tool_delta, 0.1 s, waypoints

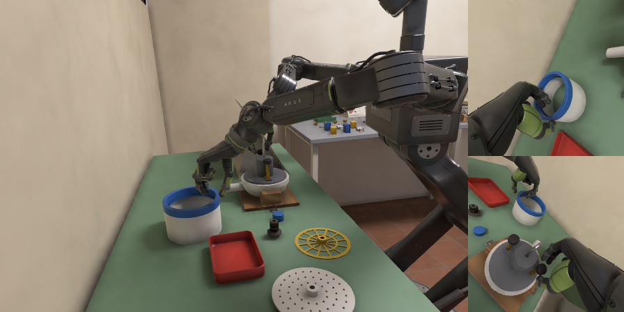R 67 305 1008, -1 100 0, -93 -1 -37, 32, tips 15 23 124, 24 71 126, 6 70 125, -10 41 65, -22 39 59. L -77 330 744, -16 97 -19, 89 7 -44, 34, tips 15 -22 124, 24 -71 125, 7 -72 125, -10 -40 66, -21 -39 60. Base. Camera 457, -2 31 95, 100 7 0

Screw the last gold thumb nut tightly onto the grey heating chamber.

R500500501500500497494t500505500i500494500m500496500l500500500 L501500499500500500501t501500500i500499500m500499500r500499499l500500500 B501500500
